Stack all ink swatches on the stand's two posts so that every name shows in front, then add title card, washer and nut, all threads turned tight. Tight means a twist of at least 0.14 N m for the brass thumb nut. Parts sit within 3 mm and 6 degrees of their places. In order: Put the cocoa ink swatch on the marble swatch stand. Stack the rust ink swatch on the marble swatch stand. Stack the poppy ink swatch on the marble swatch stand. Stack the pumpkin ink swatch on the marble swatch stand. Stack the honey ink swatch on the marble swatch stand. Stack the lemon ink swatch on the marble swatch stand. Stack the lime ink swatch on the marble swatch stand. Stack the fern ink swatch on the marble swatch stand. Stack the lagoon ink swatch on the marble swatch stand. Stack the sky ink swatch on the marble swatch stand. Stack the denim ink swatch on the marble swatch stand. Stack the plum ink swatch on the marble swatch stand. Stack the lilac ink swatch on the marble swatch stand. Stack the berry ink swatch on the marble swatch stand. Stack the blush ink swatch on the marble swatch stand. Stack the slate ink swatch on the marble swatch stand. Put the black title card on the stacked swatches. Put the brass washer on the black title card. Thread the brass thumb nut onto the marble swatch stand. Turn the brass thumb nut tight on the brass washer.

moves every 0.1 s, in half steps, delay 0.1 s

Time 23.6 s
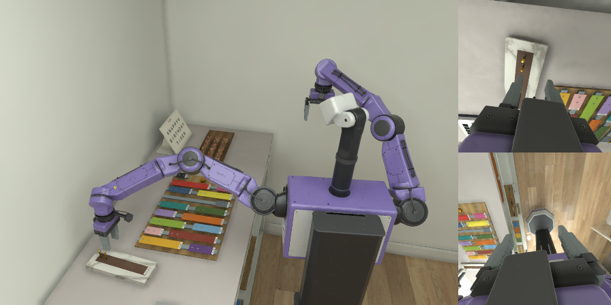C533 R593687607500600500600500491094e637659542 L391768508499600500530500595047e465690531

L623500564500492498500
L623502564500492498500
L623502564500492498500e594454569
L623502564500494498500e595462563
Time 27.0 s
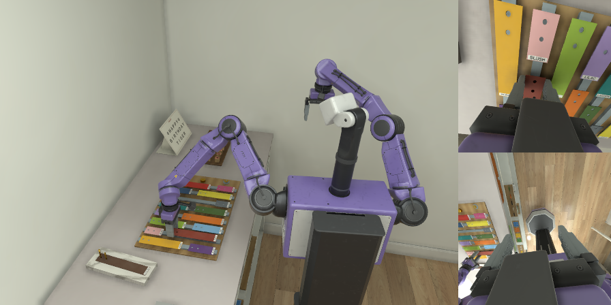C533 R593687608500600500600500491094e637659542 L442782536500600500521500598039e502673561

L413436450e453500472
L393464441502504504500e424514462
L383486434502506504500
L378496432500508506500
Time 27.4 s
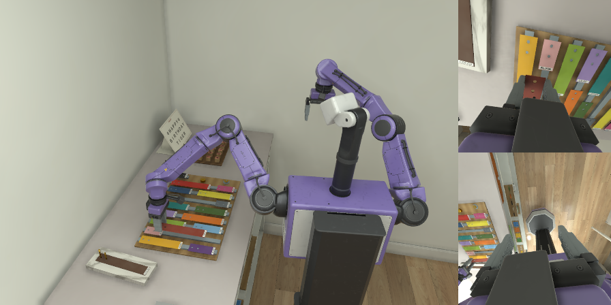C533 R593687608500600500600500491094e637659542 L429768529499600501522500598039e497672557

L380500432500508506500
L381500434500508508500
L381500434502506508500e415550434
L379500434502506508500
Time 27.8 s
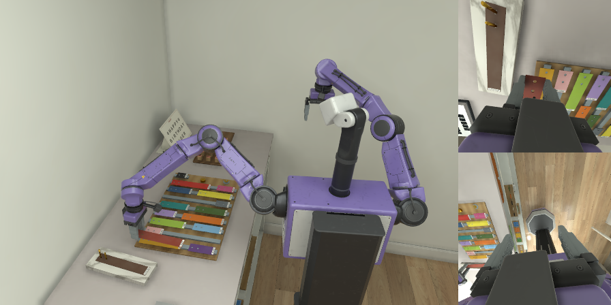C533 R593687608500600500600500491094e637659542 L409768518497600501526500596039e480677547

L378500432500506506500
L387504438500506506500
L403508447
L430514461
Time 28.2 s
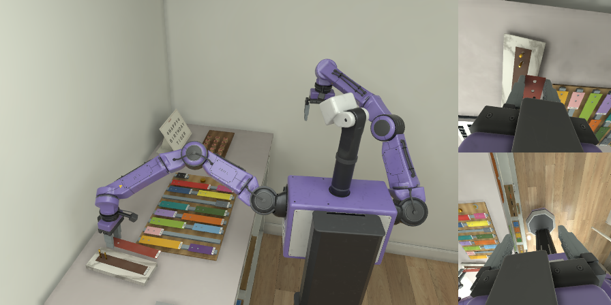C533 R593687608500600500600500491094e637659542 L388768506494600502530500595039e467688533

L461518480500502504500
L484518493
L496512500
hold
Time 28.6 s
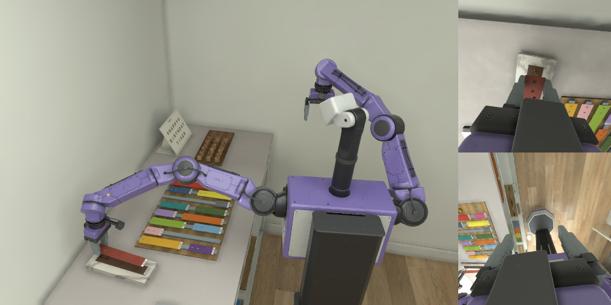C533 R593687607500600500600500491094e637659542 L379771501493600502531500595039e461696525

hold
hold
hold
L498502502
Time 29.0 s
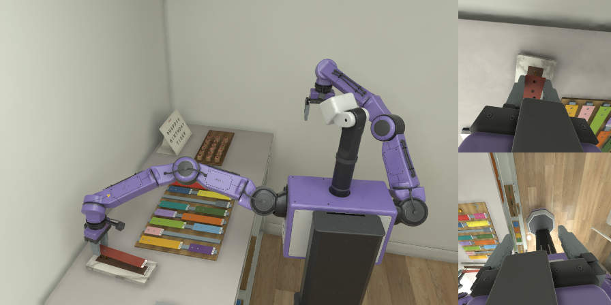C533 R593687607500600500600500491094e637659542 L379771501492600502531500595039e461696525

L496506502
L496510502
L498510500
L500510500
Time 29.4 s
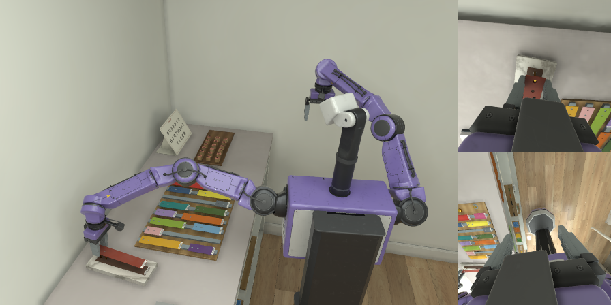C533 R593687608500600500600500491094e637659542 L379773502492600502531500595039e461697524

L500510500
L502512500
L500508500
L498504500
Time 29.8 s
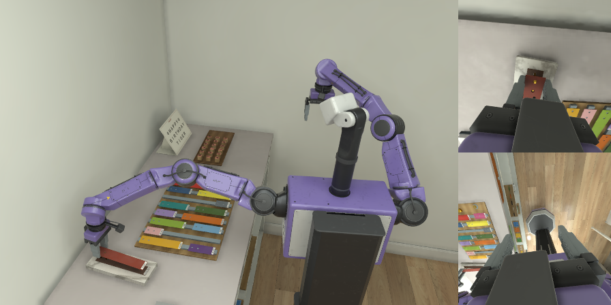C533 R593687608500600500600500491094e637659542 L379774502492600502531500595039e461698524

L496502502
L496502502500500498500
L498504500500500496500
L500508500498500492500
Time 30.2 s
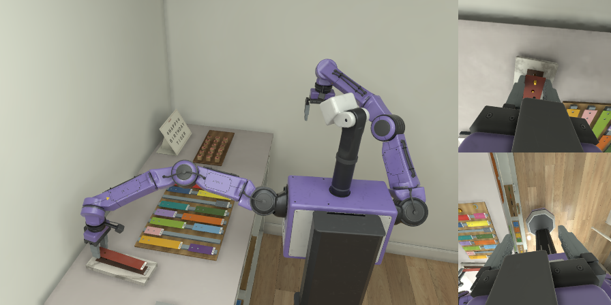C533 R593687607500600500600500491094e637659542 L378775502493600502531500595039e460699523

L502512500497500490500
L502514500497500488500
L502514500498500492500
L502512498
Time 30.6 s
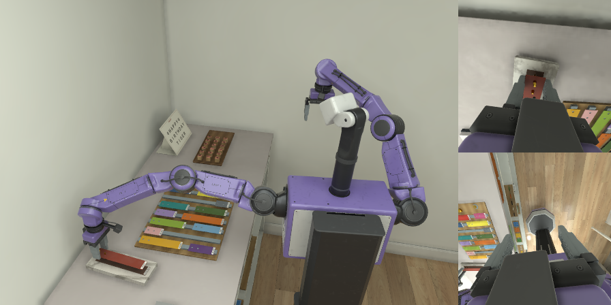C533 R593687608500600500600500491094e637659542 L378777502498600501531500595039e459702521

L502512500
L502512500
L500512500
L500512500
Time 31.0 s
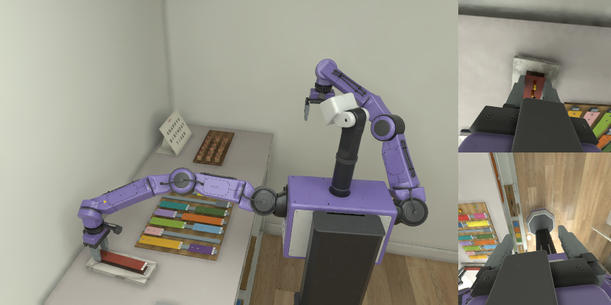C533 R593687608500600500600500491094e637659542 L379779502500600500531500595039e458704520

L500512500
L500512500
L500512500
L500510500
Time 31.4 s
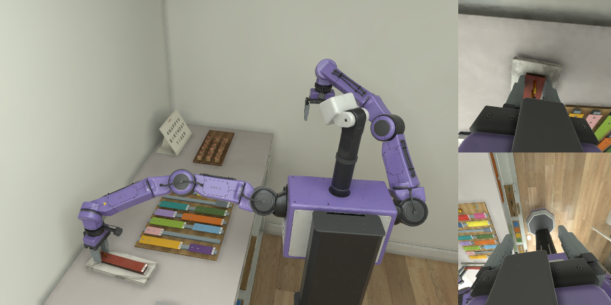C533 R593687608500600500600500491094e637659542 L378781502500600500531500595039e458706519

L500508500
hold
hold
hold
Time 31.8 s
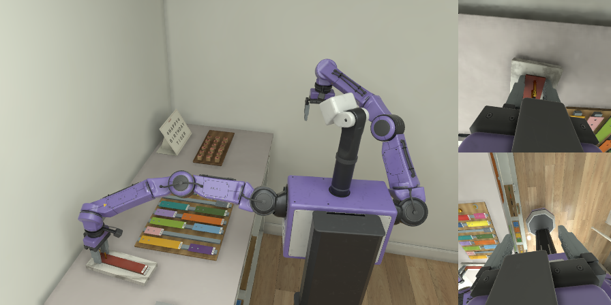C533 R593687608500600500600500491094e637659542 L378783502500600500531500595039e458707519

L502500500500500500510
L502500500500500500506
hold
hold
L500494498
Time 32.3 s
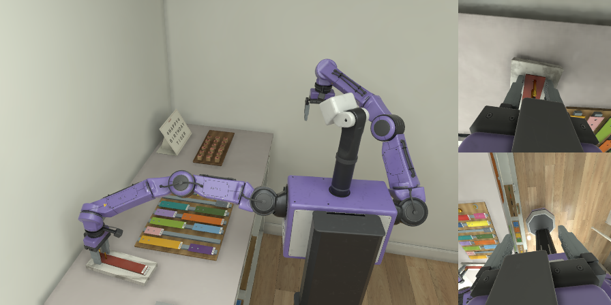C533 R593687608500600500600500491094e637659542 L379783502500600500531500595045e458706519

L500476498
L500456500
L504436508
L509428520
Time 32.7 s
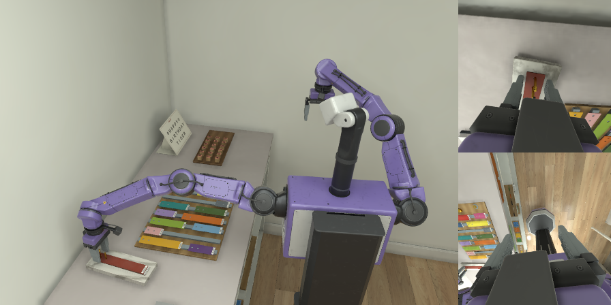C533 R593687608500600500600500491094e637659542 L378779502500600500531500595045e458705519

L524438549
L536458582500498500500
L550478610e540442584
L556492623500498498500e548452588
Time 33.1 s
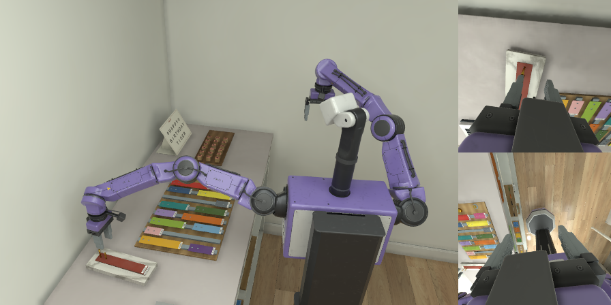C533 R593686607500600500600500491094e637659542 L382769511499600500531500595045e462696526

L560498627500498498500
L560500627
L558500625500496500500
L558500625
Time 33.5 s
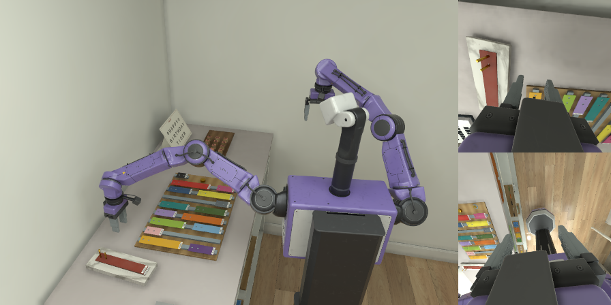C533 R593687608500600500600500491094e637659542 L392768532500600500530500595045e470688541

L558500627500496498500e553486561
L558500627502496498500e553492557
L556498627502496498500
L556500625502496500500
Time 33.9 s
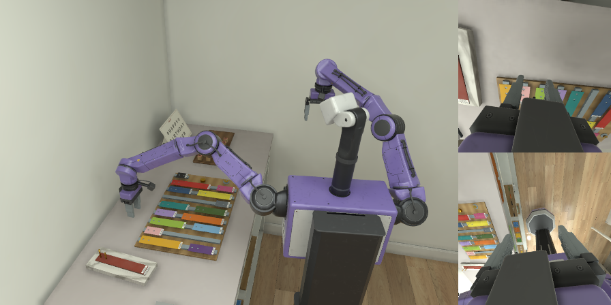C533 R593687608500600500600500491094e637659542 L402769554500600500527500596045e480685552

L556498625500496500500
L558498625500496500500
L558498625500496500500e542512542
L558498627500496500500e540516538
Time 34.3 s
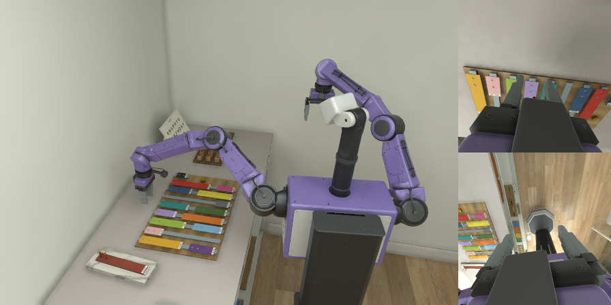C533 R593687608500600500600500491094e637659542 L411768575500600500525500597045e488684559

L556500627500496498500e538522534
L556500627502496498500e530526531
L556502625502496500500
L556506625502496500500
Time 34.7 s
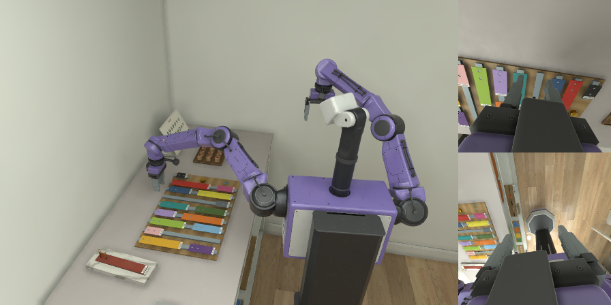C533 R593687608500600500600500491094e637659542 L420768594500600499523501597045e494688566

L556514623
L554526617
L543544594
L531554567
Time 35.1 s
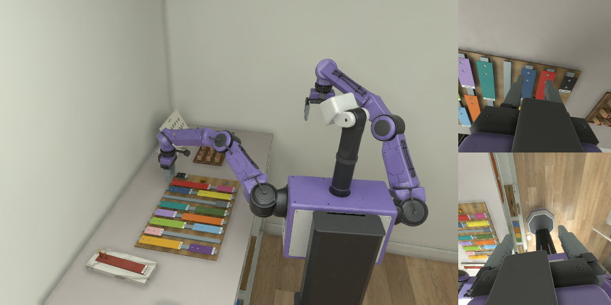C533 R593687608500600500600500491094e637659542 L429770616500600500521500598045e497695570

L516552535502498500500
L505538516
L500522504
L500508500
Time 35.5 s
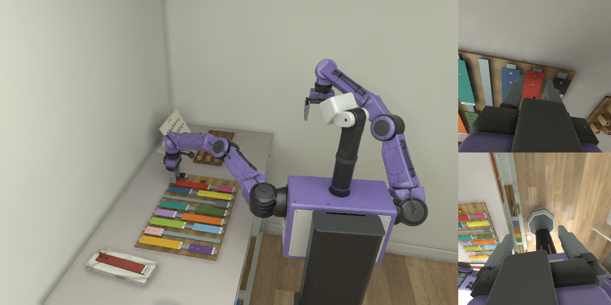C533 R593687608500600500600500491094e637659542 L433779624500600500520500598045e495703571

hold
hold
hold
L500508500
L500518500
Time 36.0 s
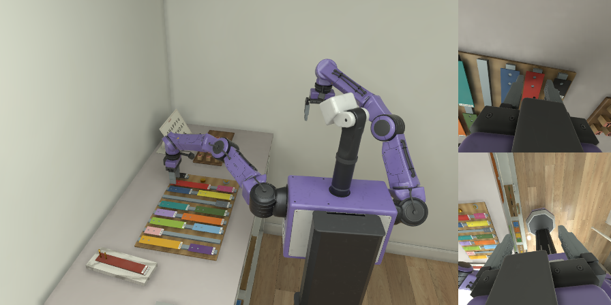C533 R593687608500600500600500491094e637659542 L433780624500600500520500598045e495704571

L500524500
L500522500
L500514500
hold
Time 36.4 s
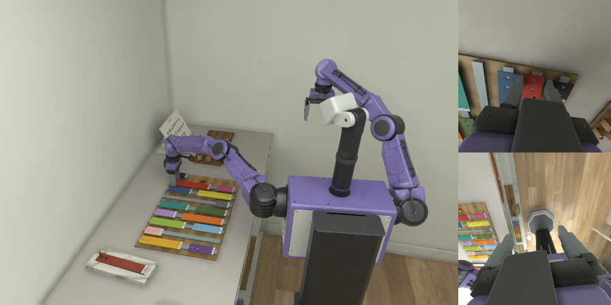C533 R593687608500600500600500491094e637659542 L433784625500600500520500598045e495706571

hold
hold
L500498500500500500489
hold
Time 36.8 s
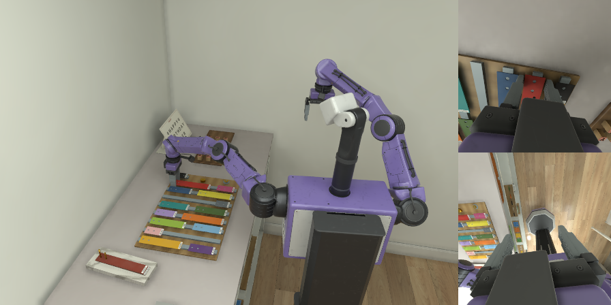C533 R593687608500600500600500491094e637659542 L433784624500600500520500598043e495706571

hold
hold
L502488498500500500494
L500468496
L495440484e512458499
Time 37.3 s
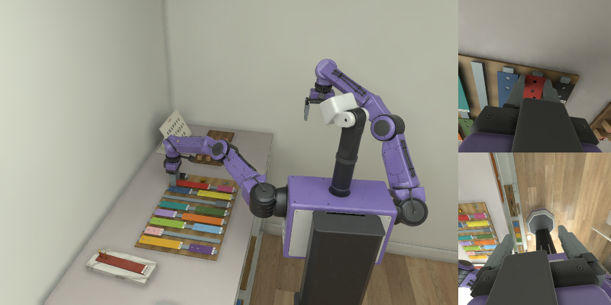C533 R593687608500600500600500491094e637659542 L433783624500600501520499598039e495706571

L484418463e516440495
L473418433500502500500
L459438402
L450464382498502502500
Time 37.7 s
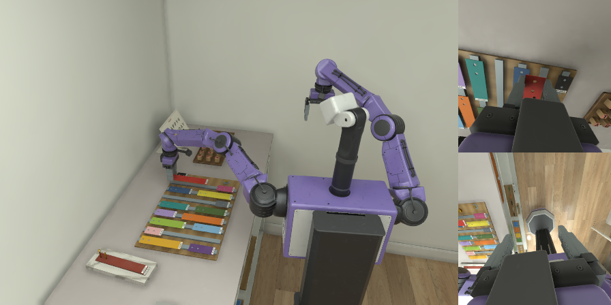C533 R593687608500600500600500491094e637659542 L430771618500600501521499598039e497697571

L444486373498502502500
L443496371498504502500e487464477
L443500371500504502500e481472475
L443500371500504502500e477478473
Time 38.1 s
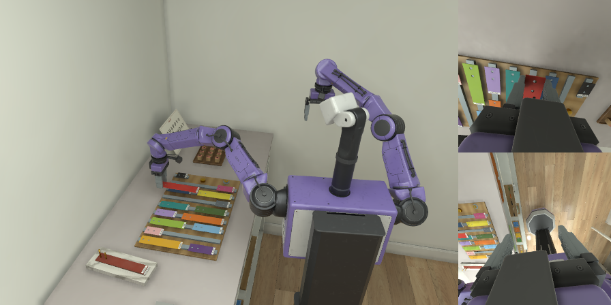C533 R593687608500600500600500491094e637659542 L421768596499600501522499597039e496687567

L443498371500504504500
L443500369
L443500371500504504500
L443500371e458494460
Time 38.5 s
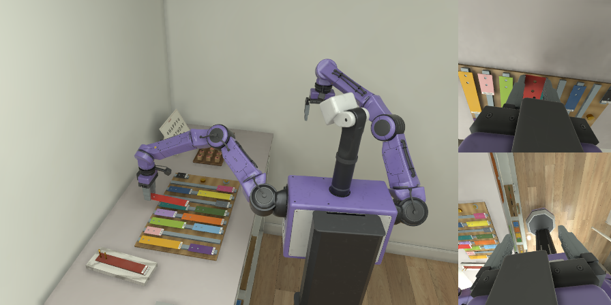C533 R593687608500600500600500491094e637659542 L411768574497600501525499597039e491683561

L443500371500504504500e456498460
L443500371500504504500e454502456
L443500371e449504450
L443500371500504502500e447510445
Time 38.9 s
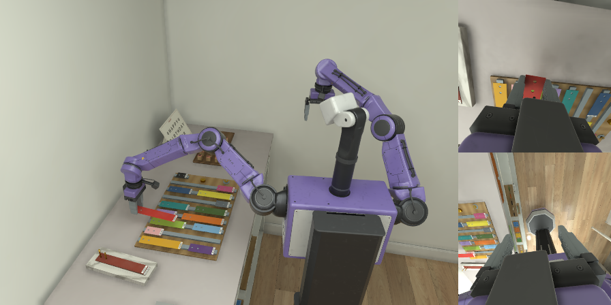C533 R593687608500600500600500491094e637659542 L402768552496600502527499596039e483682554

L444500373500504502500
L444500373500504504500
L444500373500504504500
L443500371
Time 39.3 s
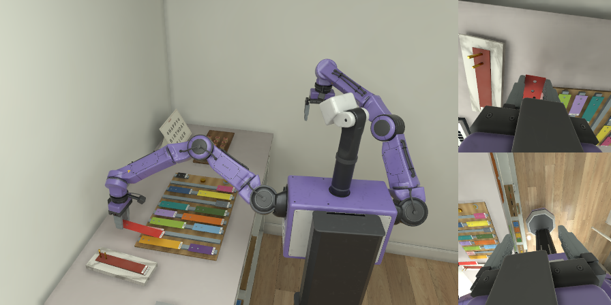C533 R593687608500600500600500491094e637659542 L392768530494600503529499596039e474684544

L443500371500502504500
L448502378
L455506394498502502500
L468512426498502502500
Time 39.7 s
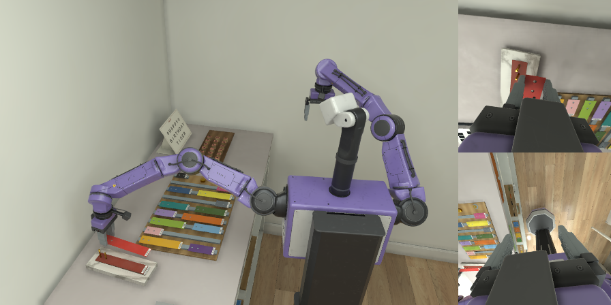C533 R593687608500600500600500491094e637659542 L383768511493600503530499595039e465690530

L482518459
L493516486
L500510496
hold
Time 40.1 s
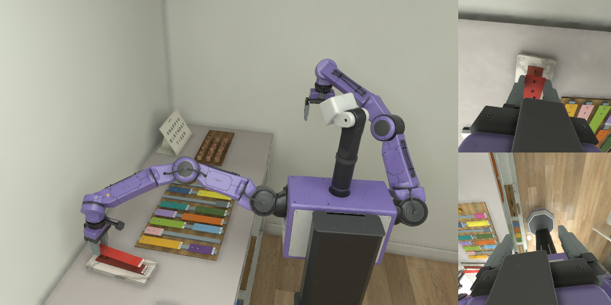C533 R593687607500600500600500491094e637659542 L379771501493600503531500595039e461695524

hold
hold
L500500502
L498504502
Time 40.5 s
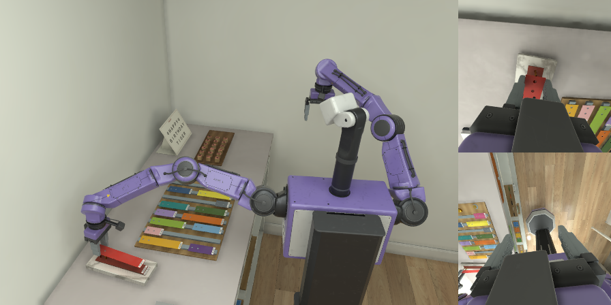C533 R593687607500600500600500491094e637659542 L379771501492600502531500595039e461695524

L494506504
L494510502
L498510502
L500510500
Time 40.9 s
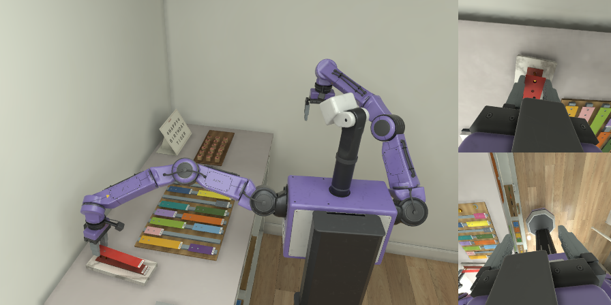C533 R593687608500600500600500491094e637659542 L379773502493600502531500595039e461696523

L502510500
L502510500
L500508500
L498506500
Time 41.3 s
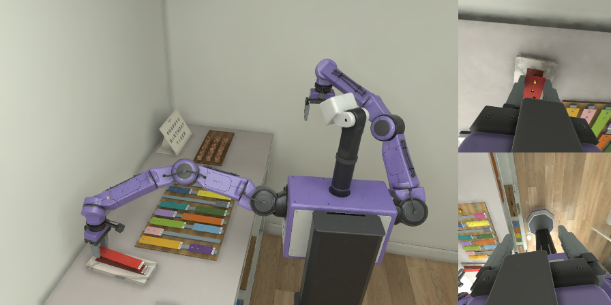C533 R593687608500600500600500491094e637659542 L379774502492600502531500595039e461697523

L496502500
L496502500
L500504500500498496500
L502508500498500492500
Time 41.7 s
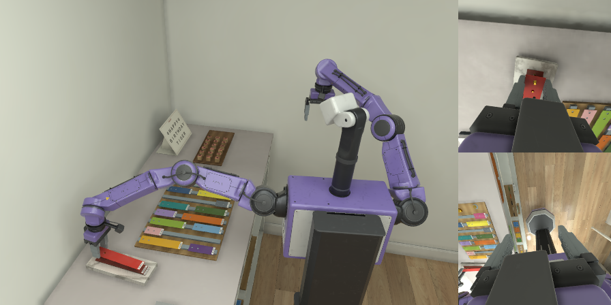C533 R593687608500600500600500491094e637659542 L378775502493600502531500595039e460698523

L502512500497500488500
L502512500495500488500
L502512498
L502510498
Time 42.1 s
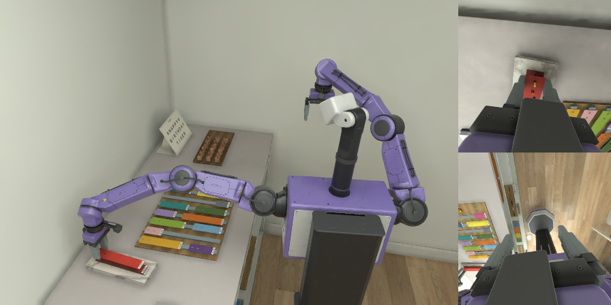C533 R593687608500600500600500491094e637659542 L378777502499600501531500595039e459702520

L502510500
L500510500
L500512500
L500512500
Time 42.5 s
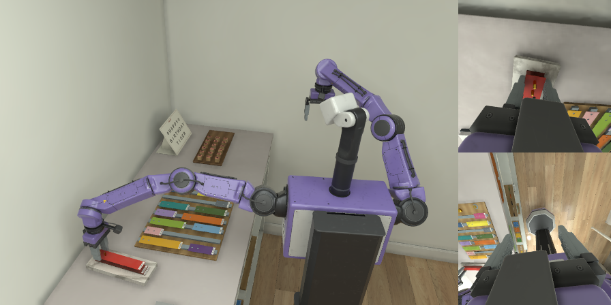C533 R593687608500600500600500491094e637659542 L379779502500600500531500595039e458704519

L500512500
L502510500
L502510500
L500510500
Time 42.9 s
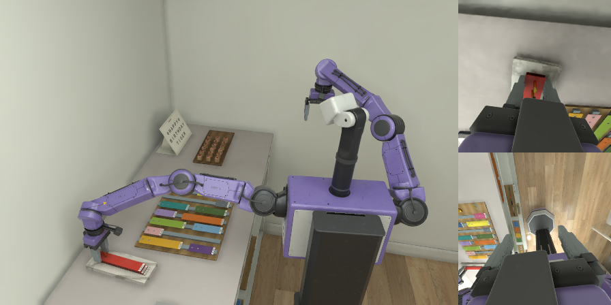C533 R593687608500600500600500491094e637659542 L379781502500600500531500595039e458705519

L500508500
hold
hold
hold
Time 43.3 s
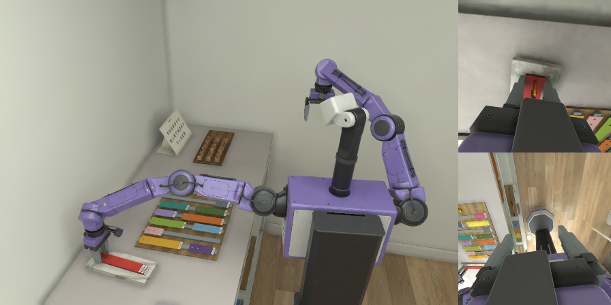C533 R593687608500600500600500491094e637659542 L378782502500600500531500595039e458705519

hold
L500500500500500500510
L500500500500500500508
hold
hold
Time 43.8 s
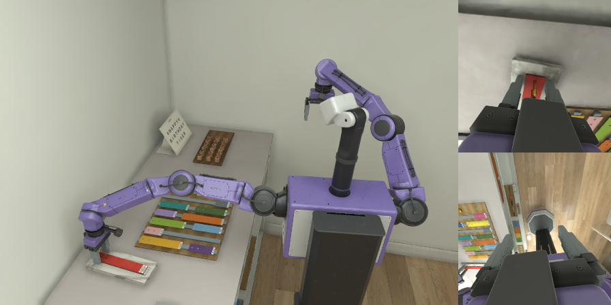C533 R593687608500600500600500491094e637659542 L378782502500600500531500595047e458706519

L502488500
L502468500
L504446502
L508432508
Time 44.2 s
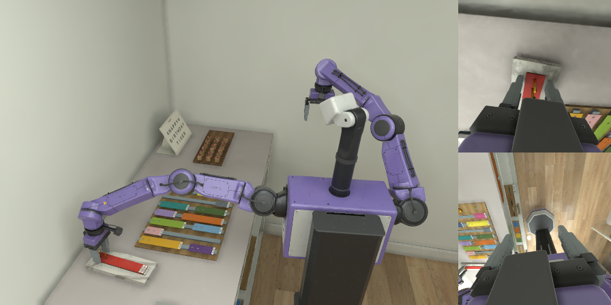C533 R593687608500600500600500491094e637659542 L378779502500600500531500595047e458704519

L527434521e520444543
L554448543500498500500
L581470566
L600486581500496498500
